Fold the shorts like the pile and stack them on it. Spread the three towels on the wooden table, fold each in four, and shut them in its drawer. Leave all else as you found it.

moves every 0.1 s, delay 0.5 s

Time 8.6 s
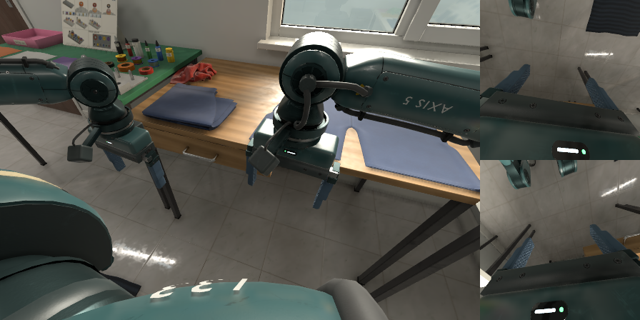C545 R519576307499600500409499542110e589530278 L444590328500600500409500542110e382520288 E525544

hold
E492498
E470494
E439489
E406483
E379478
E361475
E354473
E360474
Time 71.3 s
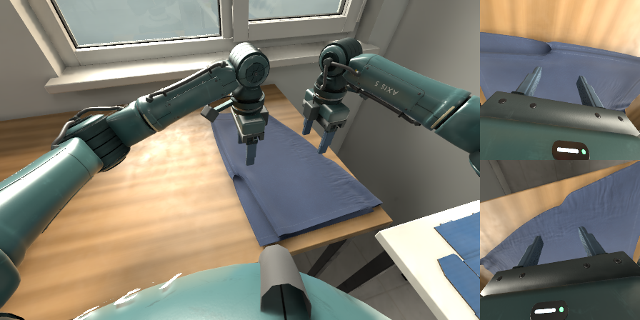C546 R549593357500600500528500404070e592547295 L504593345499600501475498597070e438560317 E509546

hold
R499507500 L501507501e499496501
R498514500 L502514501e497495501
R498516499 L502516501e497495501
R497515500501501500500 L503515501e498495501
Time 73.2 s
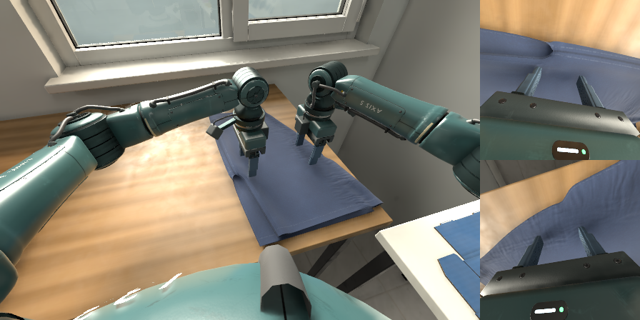C546 R547604357500600500526500403070e590552295 L506604345500600500473500596070e436559318 E509546

R500505500 L500506500
R500505500 L500506500
R500505500 L500506500
hold
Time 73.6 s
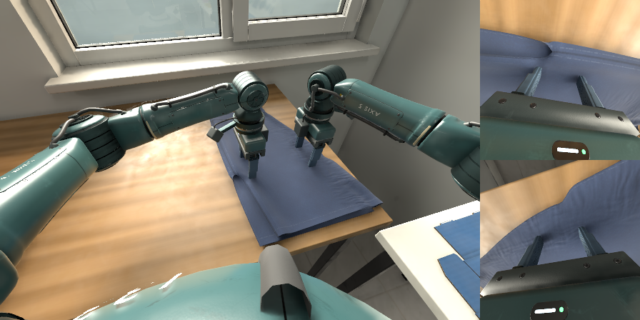C546 R547606357500600500526500403070e590553295 L506606345500600500473500596070e436560317 E509546

R500506500
hold
hold
hold
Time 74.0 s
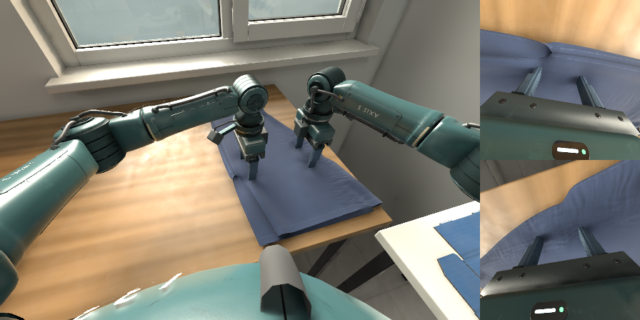C546 R547606357500600501526501403070e590553295 L506607346500600501473500596070e436561317 E509546

R500505500499500500490 L500506500499500501490
R500505500500500500490 L500505500499500501490
R500505500500500500490
L499505499500500500503
R501505500499500500494 L500506499500500500495
L500506500499500500490
L499505500
L499505500500500500503
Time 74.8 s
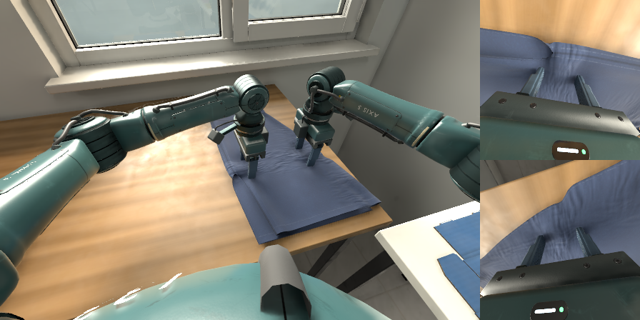C546 R547606357500600501526501403061e590553295 L506607346500600500473500596060e437561317 E509546

R501506500500500499493 L499506500500500500496
hold
hold
R501505500
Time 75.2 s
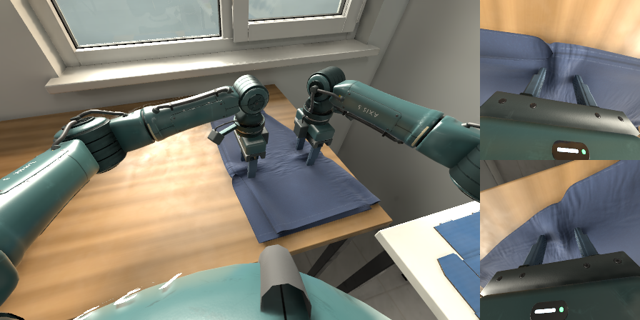C546 R547606357500600500526500403056e590553295 L506607346500600500473500596054e437561317 E509546

R501505500499500500493 L499505500499500501490
L499506500499500501490
L500506500499500500503
hold
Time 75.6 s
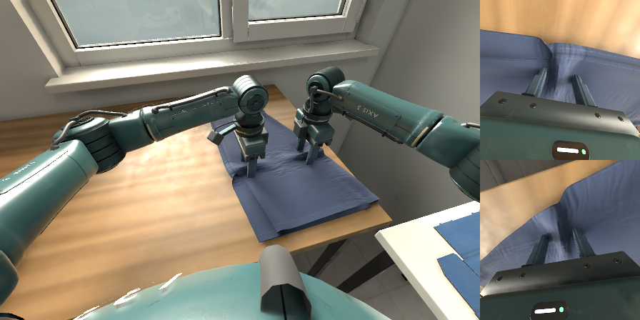C546 R547606357500600501526501404049e590553295 L506607346501600501473499596051e436561317 E509546

R501506500500500500493 L499505500500500500490
L499505500500500501490
L499506501499500501490
hold
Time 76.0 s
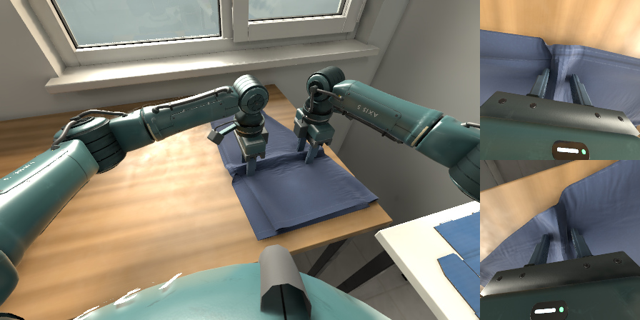C546 R547606357500600500526500404043e589553295 L506607346500600500473500596044e437561317 E509546

R501505500499500500492 L500506500500500500495
L500505500
R501506499
hold
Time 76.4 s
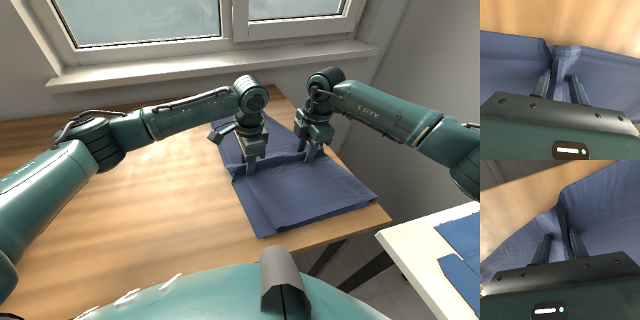C546 R547606357500600501527501404037e590553295 L506607346500600501473499596036e436561317 E509546

R501506500500500499493 L500506500499500500491
hold
hold
hold
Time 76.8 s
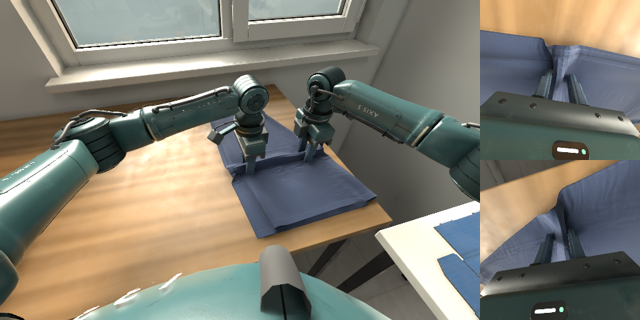C546 R547606357500600501527501404030e590553295 L506607346500600501473499596031e437561317 E509546

R501505499499500500492 L499506499499500501494
hold
R501506500
hold
R501506500499501500492 L499505500499500500491
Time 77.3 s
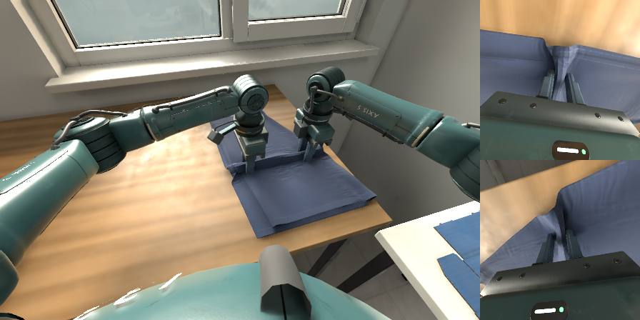C546 R547606357500600501527501404024e590553295 L506607346500600501473499596023e437561317 E509546

L499506500499500500491
R501506500
hold
R501506500499500499493
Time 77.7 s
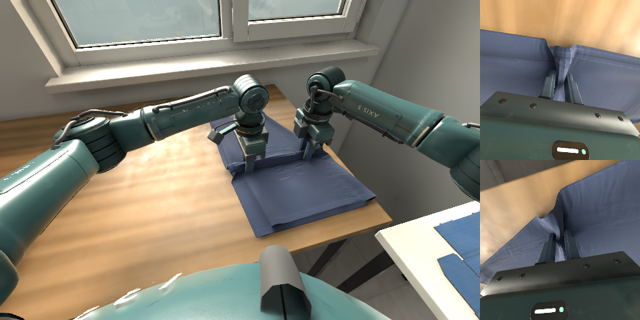C546 R547606357500600501527501404018e590553295 L506607346500600501473499596018e437561317 E509546

L499506499499500501490
R501506500
L500506499499500500497
R501506500500500500494 L500506499499501500495
R501505500 L499506500499501501495
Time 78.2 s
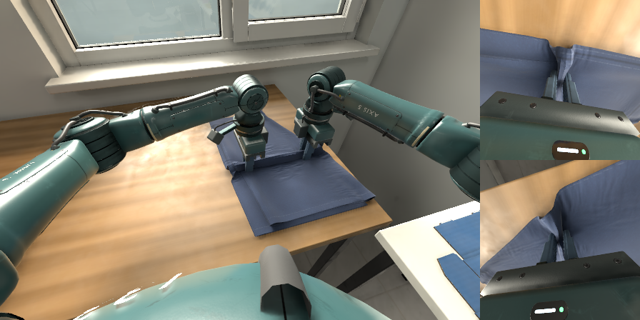C546 R547606357500600501526501404014e590553295 L506607346500600501473499596013e437561317 E509546

R501506500499500500495 L499506500499500501500
R501506500499500500495
R501506500499500500495
hold
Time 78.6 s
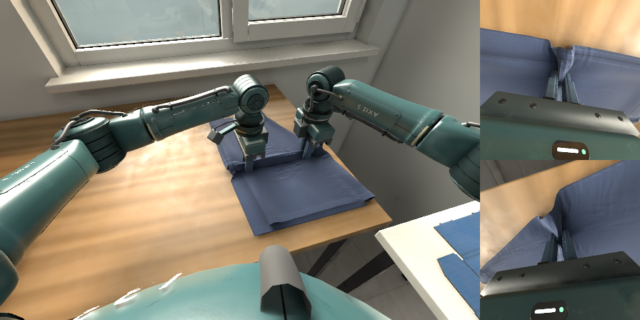C546 R547606357500600501526501404012e589553295 L506607346500600501473499596010e437561317 E509546

hold
hold
hold
R500500501500500500500 L499500500500500501500
R500495501501500500500 L499495500502500501500
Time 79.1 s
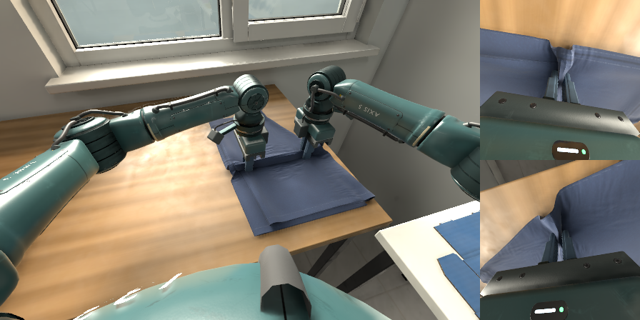C546 R547606357500600501527501404011e590553295 L506607346500600501473499596010e437561317 E509546

R500491501502501500500 L499490500
R500487501502501500500 L499485501502500501500
R500485501502500501500 L499483501503500501500
R499484501502500501500 L499483500
R499483501502500500500 L499482500502500501500
R499482501503500500500 L499481501503500501500
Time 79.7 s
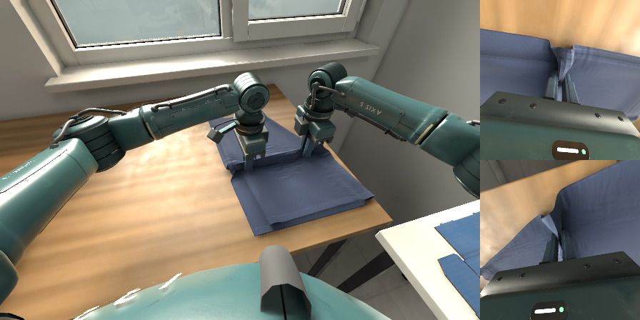C546 R547604357500600502527502404008e590552295 L506606345499600502473498596010e436560317 E509546

R498481500505500501500 L498480501505501501500e497483503
R497479500507500502500 L497479501507501502500e496475504
R496477501507501502500 L496476501508500502500e496477503
R496475501507501502500 L495474501507500502500e496477502
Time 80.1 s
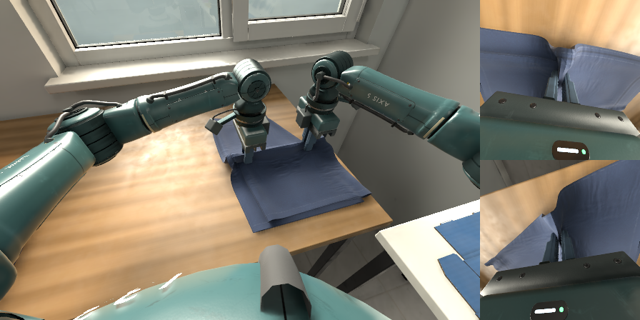C546 R546597358499600505526506404008e592550295 L505598346498600505473494596010e436557318 E509546

R495474500508500502500 L495472500507501502500e494474501
R494473499508500502500e506495497 L495471499508501502500e494470500
R494472499508501502500e506491496 L493471500508501502500e492469498
R493472499508501502500 L492471500507501502500e495475498
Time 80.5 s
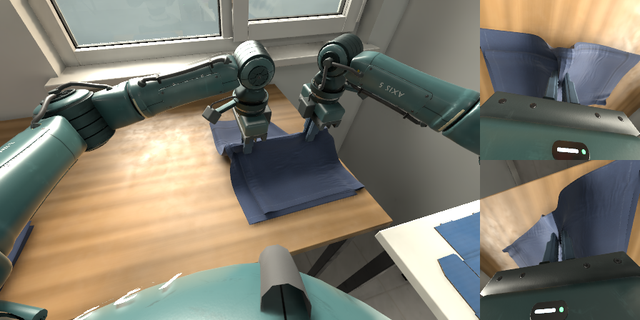C546 R545588358497599514526514404008e594546294 L504589346496599514474485596010e435550319 E509546

R493472500508501502500 L493471500507501502500e496475497
R493475500508500502500 L493473500508500503500e494471495
R493475500508500502500 L493474500508500502500e495475495
R493476500507501502500 L493476500508501502500e494477494
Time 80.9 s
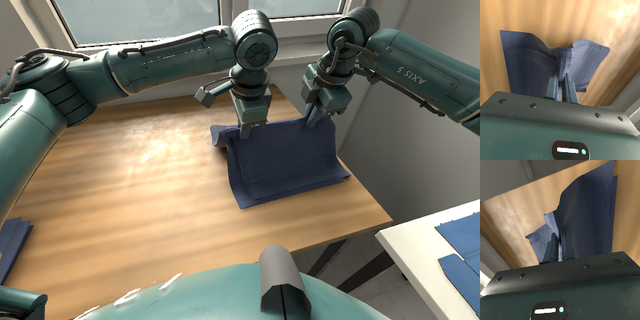C546 R543576357494597525524526406008e597543292 L502576346493596526476473593010e433538320 E509546

R493478501506503501500 L493477501507503501500e492478493
R493480501506505501500 L494478502506505501500e491482493
R492479502506505500500 L493479504505506500500
R493480503505505500500 L493480506505505500500
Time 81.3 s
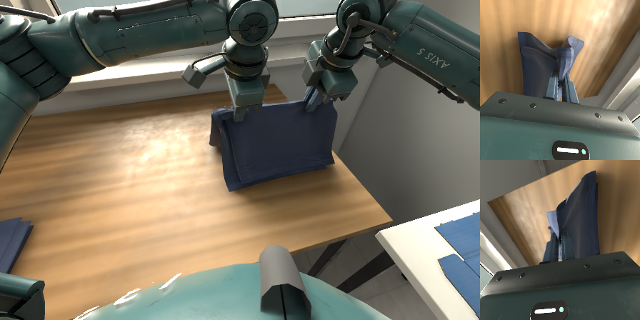C546 R540564357491593537523538410008e599538291 L498564346490592537478462590010e430526318 E509546

R492480504505506500500 L492479509505505500500
R492480504506506500500 L492480510505506501500
R492481505506506500500 L491480512506506500500
R492482506505505500500 L491481513506505500500
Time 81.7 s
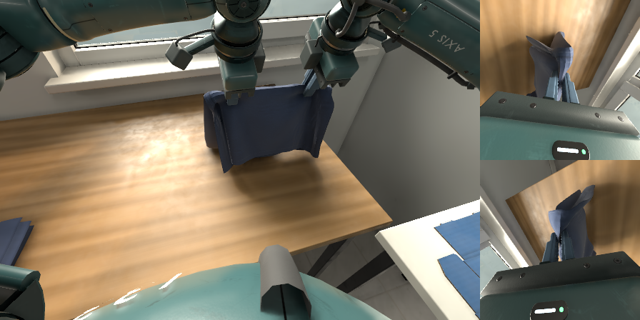C546 R537555358492588546517547413008e598534292 L495555347491588546483453587009e427517315 E509546

R492482507505505500500 L491481515506505500500
R491482507506506500500 L491481516506506500500
R490482508506506500500 L490482517506506500500
R490483508505505500500 L489483519505505500500
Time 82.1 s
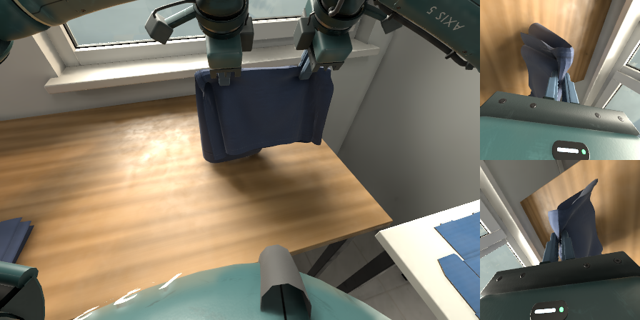C546 R533546359496584553510554416008e594530293 L492546351495585553491447584009e422514313 E509546

R490484509505506500500 L489484520505505500500
R490484509506506500500 L489484521506506500500
R489484509506505500500 L488484521506506500500
R489484510506505500500 L488485522506505500500
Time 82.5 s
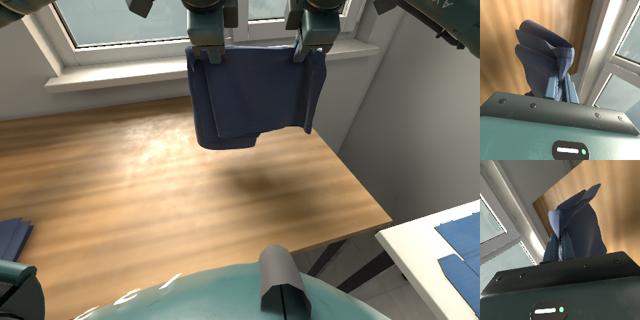C546 R529538362501580560502560420008e589525295 L488538358500580560498440580009e417513311 E509546

R489486510506506500500 L488486523506505500500
R490487510505505500500 L489488522505505501500
R494492506503503500500 L493492513503503500500
L498497504
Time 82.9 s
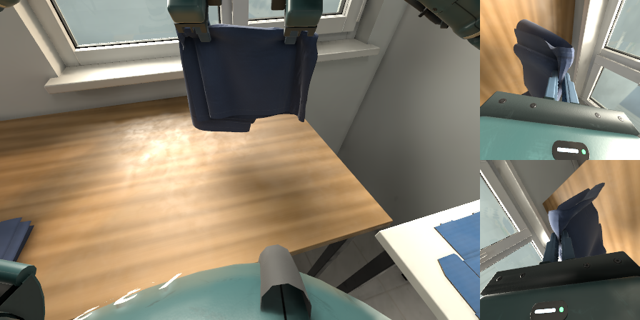C546 R525531366506575566496566425008e582521297 L483531367506575566505434575009e413513309 E509546

L500499500501500500500
hold
hold
hold
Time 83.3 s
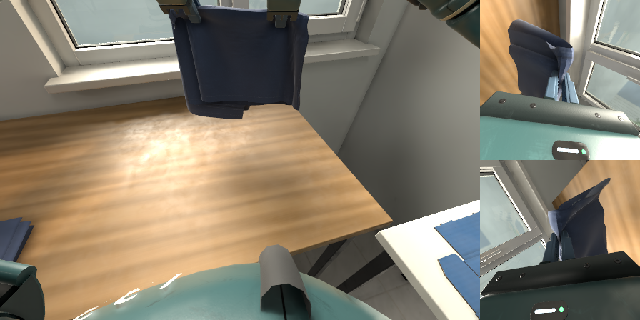C546 R520525371511570570490571430008e575517298 L478525376510570570510429570009e410514308 E509546

hold
hold
hold
hold
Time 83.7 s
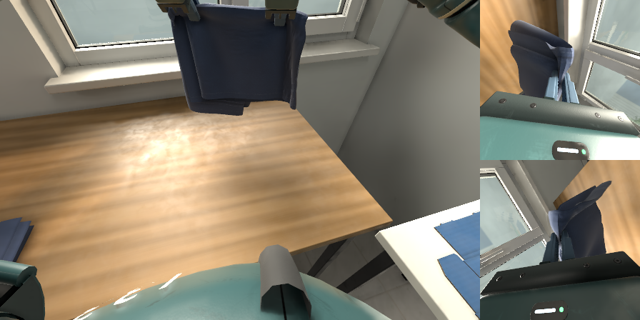C546 R520525371512570570490571431008e574516298 L478525377511570571511428569009e409515308 E509546

hold
hold
hold
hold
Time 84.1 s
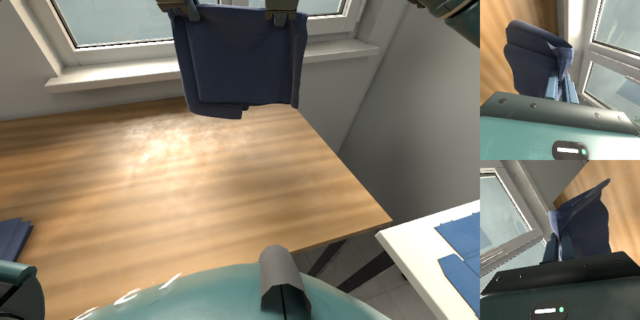C546 R520525371512570570490571431008e574516298 L478525377511570571510428569009e409515308 E509546

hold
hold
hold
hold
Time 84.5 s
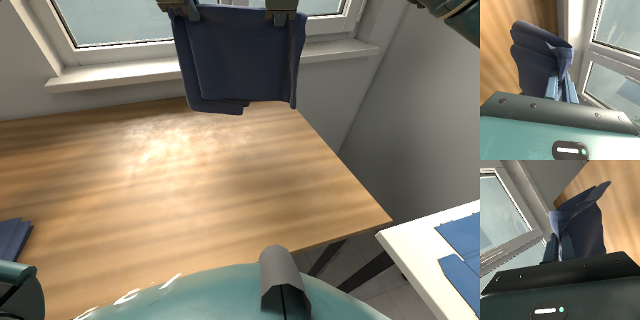C546 R520525371512570570490571431008e574516298 L478525377511570571510428569009e409515308 E509546

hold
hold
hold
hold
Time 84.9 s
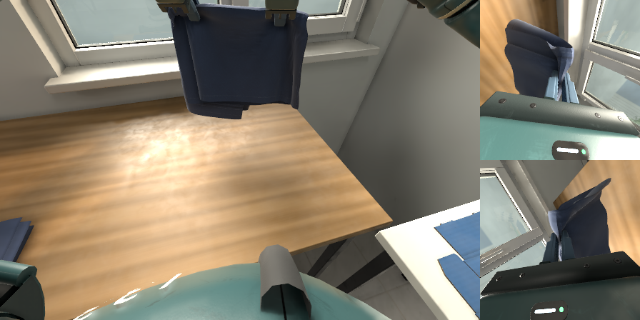C546 R520525371512570570490571431008e574516298 L478525377511570571510428569009e409515308 E509546

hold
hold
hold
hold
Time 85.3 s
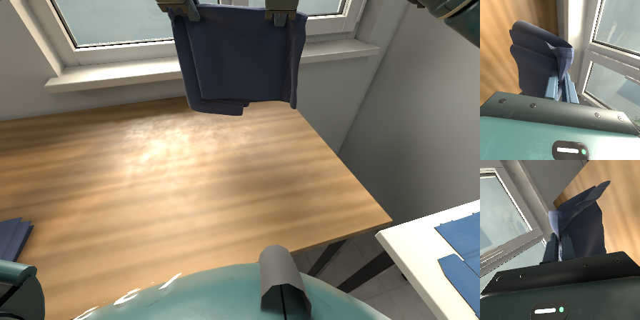C546 R520525371512570570490571431008e574516298 L478525377511570571510428569009e409515308 E509546

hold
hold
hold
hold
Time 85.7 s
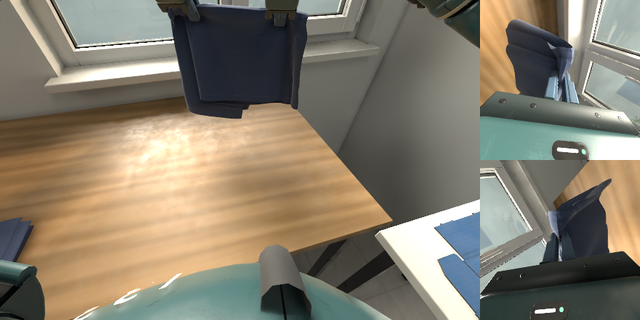C546 R520525371512570570490571431008e574516298 L478525377511570571510428569009e409515308 E509546

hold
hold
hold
B499502501
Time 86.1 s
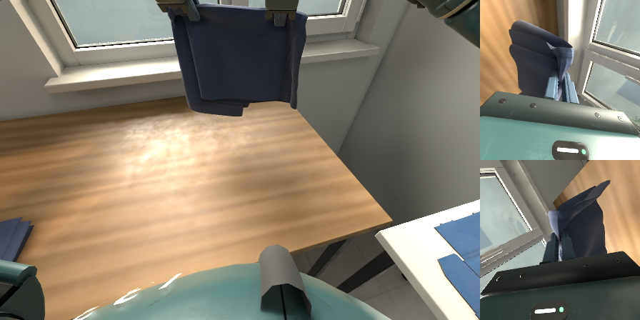C546 R520525371512570570490571431008e574516298 L478525377511570571510428569009e409515308 E509546

B497505503
B494508505
B492512508
B490515510
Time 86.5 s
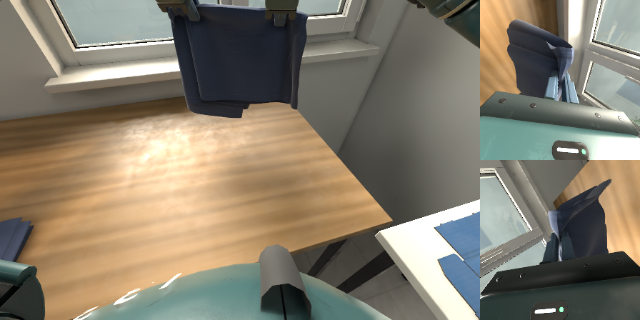C546 R520525371512570570490571431008e574516298 L478525377511570571510428569009e409515308 E509546

B488518511
B486521513
B484524515
B483526517
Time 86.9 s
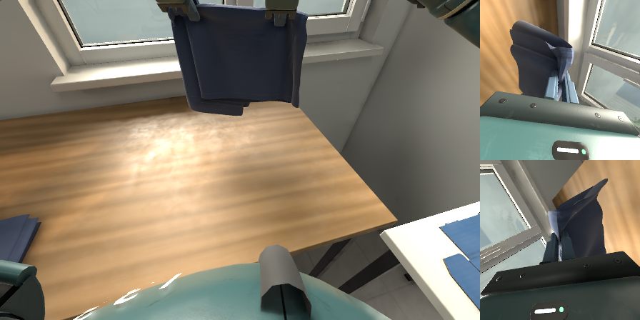C546 R520525371512570570490571431008e575516298 L478525377511570571510428569009e410515308 E509546

B481529518
B480531520
B478532521
B477534522
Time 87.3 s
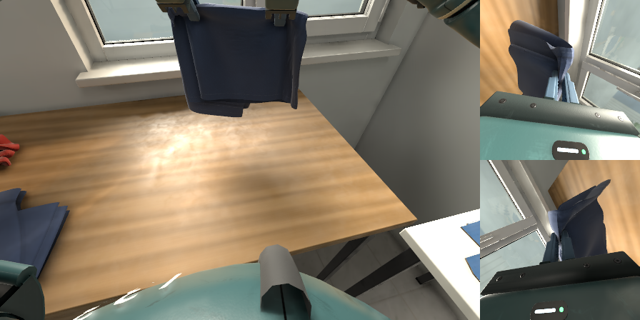C546 R520525371512570570490571431008e576516298 L478525377511570571511428569009e411515309 E509546

B476535522
B475536523
B475537524
B475538524
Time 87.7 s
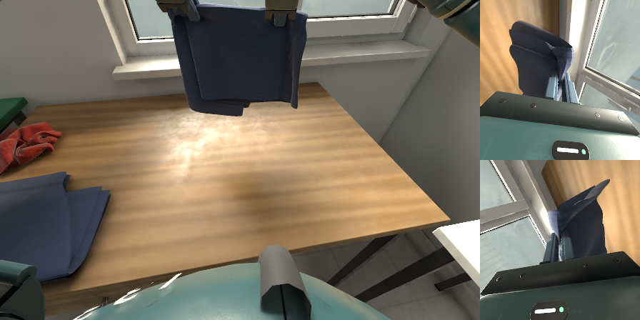C546 R520525371512570570490571431008e576516298 L478525377511570571510428569009e412515309 E509546

B475538524
B475537524
B475537524
B475536524
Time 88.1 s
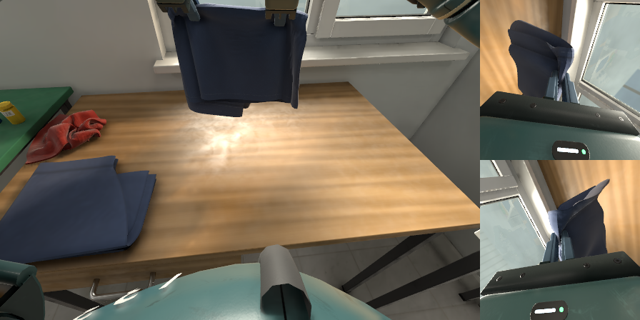C546 R520525371512570570490571431008e577516298 L478525377511570571511428569009e412515310 E509546

B476535523
B477534521
B479532520
B480530519
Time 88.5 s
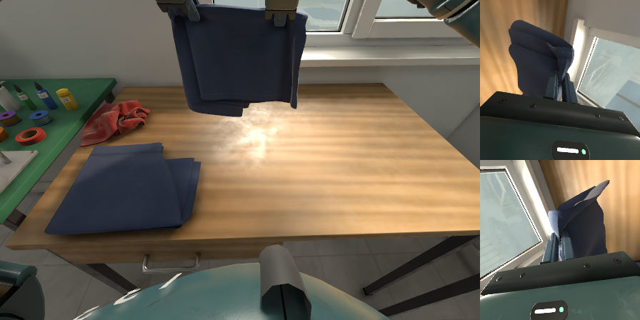C546 R520525371512570570490571431008e577516298 L478525377511570571511428569009e412515310 E509546

B481528518
B483526517
B485523515
B487520513
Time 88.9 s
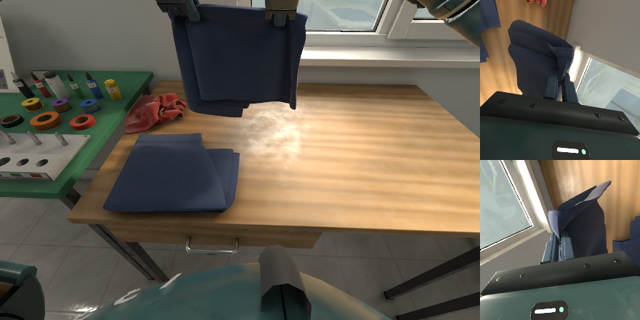C546 R520525371512570570490571431008e576516298 L478525377511570571511428569009e412515309 E509546

B489517511
B491514509
B493511507
B495507504
